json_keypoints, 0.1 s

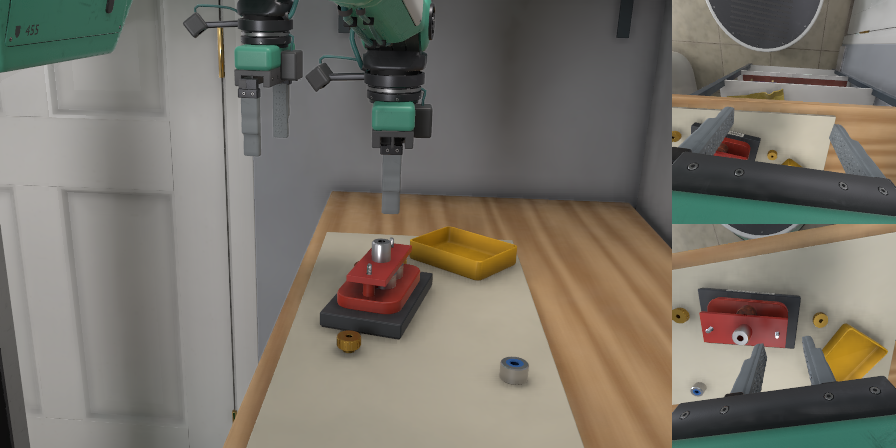R 490 90 128, 0 0 -100, -15 99 0, 42. L 313 151 181, 0 0 -100, 0 100 0, 110. Camera 621 -777 382, -21 93 -31, 97 23 1
{"right": {"points": [489.4, 89.1, 248.4, 494.5, 59.1, 128.3, 485.1, 120.0, 128.5]}, "left": {"points": [313.2, 150.9, 301.3, 312.9, 215.8, 181.2, 312.9, 85.8, 181.4]}}

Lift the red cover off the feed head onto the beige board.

{"right": {"points": [488.4, 51.6, 247.6, 489.5, 21.1, 127.5, 488.2, 82.8, 127.7]}, "left": {"points": [313.1, 150.9, 301.2, 312.9, 215.9, 181.2, 313.0, 85.9, 181.2]}}
